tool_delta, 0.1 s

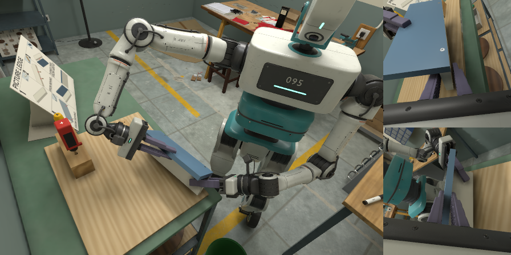R -9 614 480, 88 47 2, -41 79 -45, 15. L 88 715 435, -84 46 28, 53 62 59, 28. Base. Camera 757, 7 70 71, 99 -10 0

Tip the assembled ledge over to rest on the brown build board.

R500500500500500500485 L500500499500500500505 B500500500
